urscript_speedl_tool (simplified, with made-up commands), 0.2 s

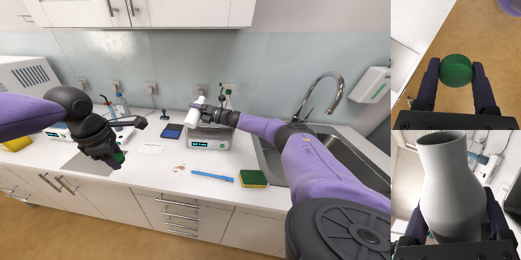R -7 269 500, -90 0 44, 21 87 44, 53. L -215 280 237, 4 99 15, 29 13 -95, 34. Camera 499, 0 60 80, 100 0 0

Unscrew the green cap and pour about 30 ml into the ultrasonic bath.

right: speedl(in_tool([-0.002, -0.004, 0.000, 0.00, 0.00, 0.00]), a=5)
right: rq_move(77)
left: speedl(in_tool([0.000, 0.000, 0.000, 0.00, 0.00, 0.00]), a=5)
left: rq_move(155)
